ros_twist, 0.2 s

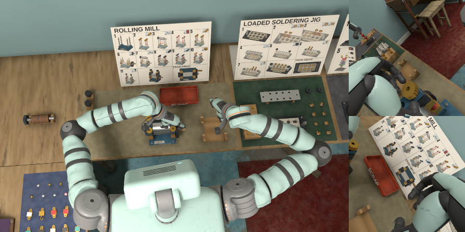R 412 -219 210, -1 0 -100, 93 36 -1, 23, tips 13 15 90, 13 64 92, 5 37 62. L 380 -46 140, -13 1 -99, 17 99 -1, 22, tips 14 -15 91, 14 -63 92, 6 -37 62. Base. Camera 19 -16 1364, 32 -3 -95, -8 -100 1

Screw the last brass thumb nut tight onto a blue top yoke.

right_twist: {linear: {x: 0.000, y: 0.000, z: 0.000}, angular: {x: 0.00, y: 0.00, z: 0.00}}
right_gripper: {position: 0.023}
right_thumb: {thumb_x: 0.000, thumb_y: 0.000, thumb_z: 0.000}
right_index: {index_x: 0.000, index_y: 0.000, index_z: 0.000}
right_middle: {middle_x: 0.000, middle_y: 0.000, middle_z: 0.000}
left_twist: {linear: {x: -0.012, y: 0.006, z: -0.001}, angular: {x: 0.02, y: 0.23, z: 0.66}}
left_gripper: {position: 0.023}
left_thumb: {thumb_x: 0.000, thumb_y: 0.000, thumb_z: 0.000}
left_index: {index_x: 0.000, index_y: 0.000, index_z: 0.000}
left_middle: {middle_x: 0.000, middle_y: 0.000, middle_z: 0.000}
cmd_vel: {linear: {x: 0.000, y: 0.000}, angular: {z: 0.00}}
